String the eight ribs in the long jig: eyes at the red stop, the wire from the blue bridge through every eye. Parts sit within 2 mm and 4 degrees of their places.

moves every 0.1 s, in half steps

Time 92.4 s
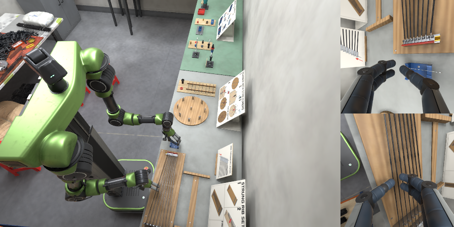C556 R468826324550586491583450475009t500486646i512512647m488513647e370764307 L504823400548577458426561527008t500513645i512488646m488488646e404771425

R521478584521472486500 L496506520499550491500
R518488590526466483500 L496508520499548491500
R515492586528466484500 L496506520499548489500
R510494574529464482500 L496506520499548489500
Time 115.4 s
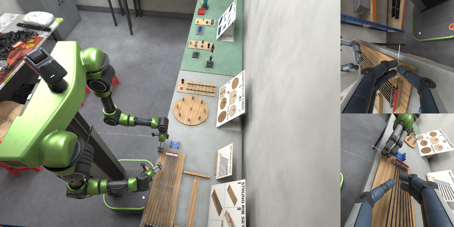C556 R472822358553550569570429497010t500486645i512513646m488513647e371764311 L475835391483569430514572568000t500508645i512493646m488493646e397771426

L516500497
L514500496
L514498496
L514498496
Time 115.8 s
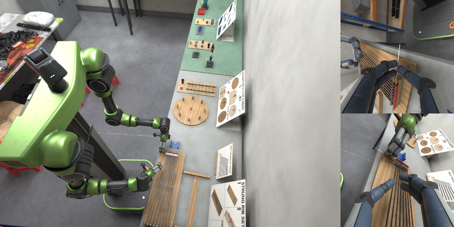C556 R472822358553550569570429497010t500486645i512513646m488513647e371764311 L477835390483569430514572568000t500508645i512493646m488493646e400771426

L513498498
L509500499
hold
hold
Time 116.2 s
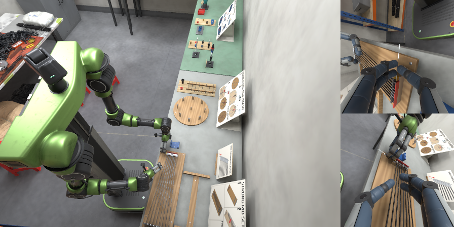C556 R472822358553550569570429497010t500486645i512513646m488513647e371764311 L479835390483569430514572568000t500508645i512493646m488493646e402771426

hold
Lt500499500
Li500501500m500501500
Lt500501500i500499500m500499500
Lt500502500i500497500m500497500
Lt500504500i500496500m500496500
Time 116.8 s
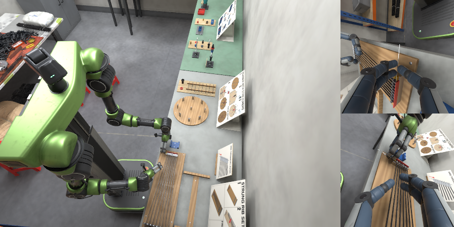C556 R472822358553550569570429497010t500486645i512513646m488513647e371764311 L479835390483569430514572568000t500509645i512492647m488492647e402771426

hold
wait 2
Lt500501500i500499500m500499500
L497498501
L493498502
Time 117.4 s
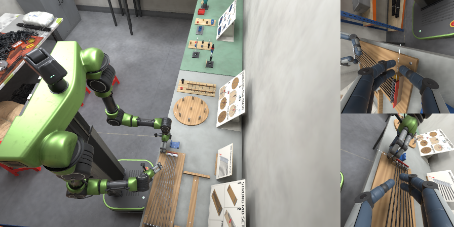C556 R472822358553550569570429497010t500486645i512513646m488513647e371764311 L479835390483569430514572568007t500513645i512488647m488488647e402771426

L480498504
L465500506
L451500510
L442500511499498497500
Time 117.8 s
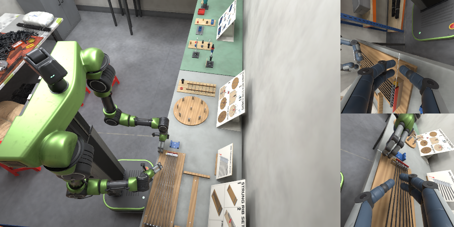C556 R472822358553550569570429497010t500486645i512513646m488513647e371764311 L474835391483569430514572568008t500513645i512488647m488488647e397771426

L438500512
L438498510499498497500
L450496505
L461494496501498498500
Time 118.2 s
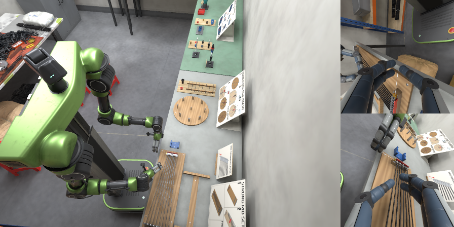C556 R472822358553550569570429497010t500486645i512513646m488513647e371764311 L465835392485569429514572568008t500513645i512488647m488488647e387769427

L478492489
L488490486
L495492488
hold
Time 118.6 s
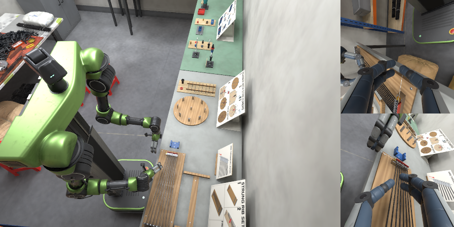C556 R472822358553550569570429497010t500486645i512513646m488513647e371764311 L462834390486570430514572568008t500513645i512488647m488488647e384768428

hold
hold
hold
L500500500
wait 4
L500500500
hold
hold
L504500499
L508502501
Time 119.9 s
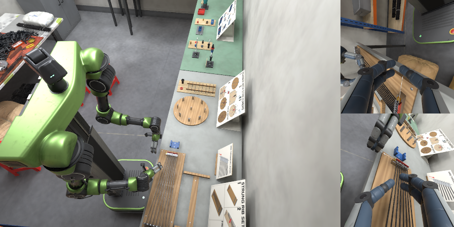C556 R472822358553550569570429497010t500486645i512513646m488513647e371764311 L463834390485569430514572568008t500513645i512488647m488488647e384768428

L511502499
L511500499
L511498499
L511498499
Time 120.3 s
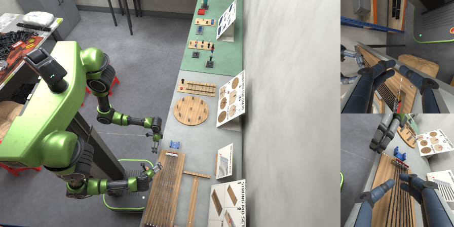C556 R472822358553550569570429497010t500486645i512513646m488513647e371764311 L465834390485569430514572568008t500513645i512488647m488488647e386768428

L513498498
L513498498
L516498497
L518498497
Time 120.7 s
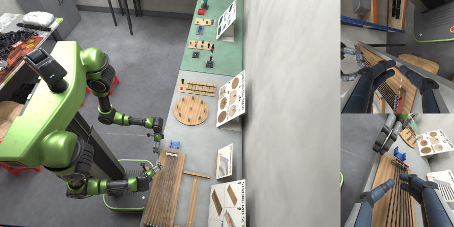C556 R472822358553550569570429497010t500486645i512513646m488513647e371764311 L467834390485569430514572568008t500513645i512488647m488488647e388769427

L520500496
L520500496
L520500496
L525498495
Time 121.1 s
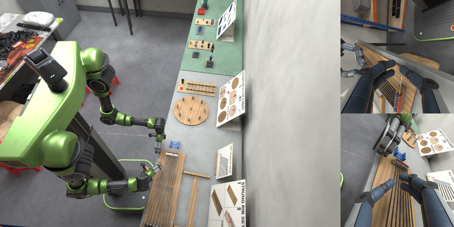C556 R472822358553550569570429497010t500486645i512513646m488513647e371764311 L470834389485569430514572568008t500513645i512488647m488488647e392770427

L525498495
L527500494
L527500494
L527498494
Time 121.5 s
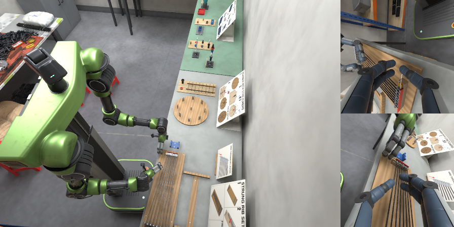C556 R472822358553550569570429497010t500486645i512513646m488513647e371764311 L475834388485569430514572568008t500513645i512488647m488488647e396770427

L523500495
L520498496
L513500498
hold
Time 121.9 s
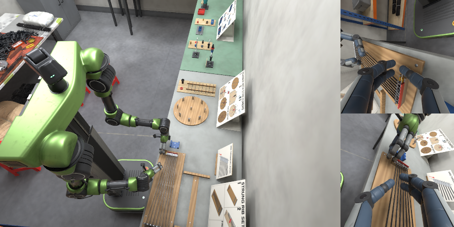C556 R472822358553550569570429497010t500486645i512513646m488513647e371764311 L478834387485569430514572568008t500513645i512488647m488488647e400771426

hold
hold
hold
R506484495t500491500i500509500m500509500 L489494503t500508500i500492500m500492500
R513470492t500485500i500515500m500515500 L481488507t500516500i500484500m500484500
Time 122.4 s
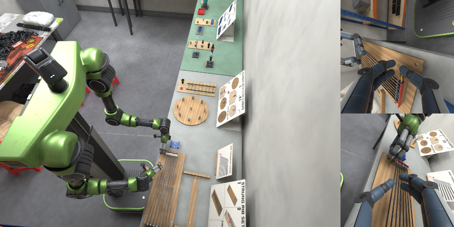C556 R472822358553550569570429497012t500485645i512514646m488514647e371764311 L479834387485569430514572568010t500514646i512487647m488487647e400771426

R521454486 L481468521
R522448484 L488446538
R522450484 L498428552
R519458487 L505420556
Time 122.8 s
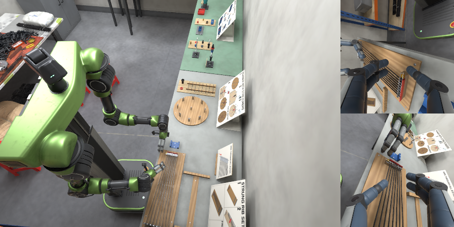C556 R476814356553550569570429497039t500471645i512527646m488527647e373765313 L476827392486570430514572568039t500529646i512473647m488473647e396770426

L508422553
R505486497 L508430547
L506448535
L503464524
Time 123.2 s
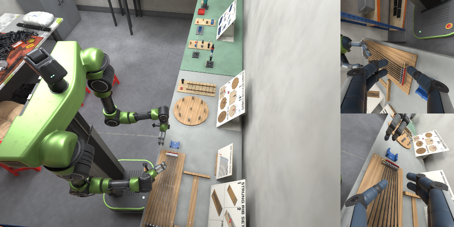C556 R477811355553550569570429497039t500471645i512528646m488528647e374766314 L478815400486570430514572568039t500529646i512472647m488472647e398771424

L500480513
hold
L499498502
hold
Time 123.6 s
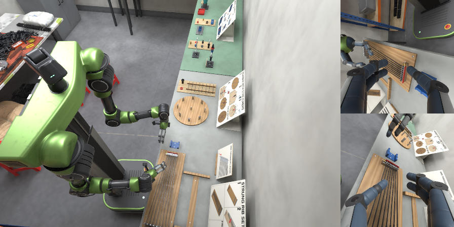C556 R477811355553550569570429497039t500471645i512528646m488528647e374766314 L478813402486569430514572568040t500529646i512472647m488472647e398771424

hold
hold
hold
hold
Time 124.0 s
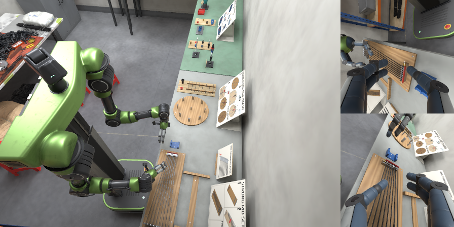C556 R477811355553550569570429497039t500471645i512528646m488528647e374766314 L478813402485569430514572568040t500529646i512472647m488472647e399771424

hold
hold
hold
hold
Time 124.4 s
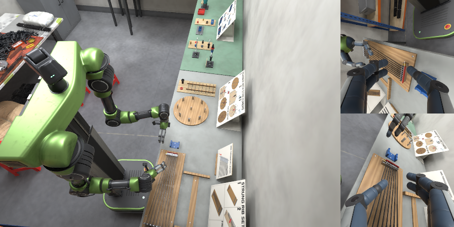C556 R477811355553550569570429497039t500471645i512528646m488528647e374766314 L478813402485569430514572568040t500529646i512472647m488472647e399771424

done
